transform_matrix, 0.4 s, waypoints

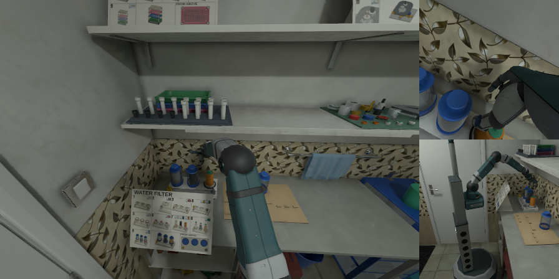R 749 13 243, 11 26 -96, 93 -38 0, 40, tips 15 9 124, 15 84 125, 7 44 74. Base. Camera 27 149 847, 83 -23 -50, -27 -96 0
matrix: 0.359 0.927 0.109 0.749 0.888 -0.375 0.264 0.013 0.286 0.002 -0.958 0.243; gripper: 0.040; thumb: 0.015 0.009 0.124; index: 0.015 0.084 0.125; middle: 0.007 0.044 0.074
base: 0.000 0.000 0.000

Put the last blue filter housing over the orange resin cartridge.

matrix: 0.445 0.890 0.096 0.700 0.875 -0.455 0.163 -0.125 0.189 0.011 -0.982 0.245; index: 0.015 0.083 0.125
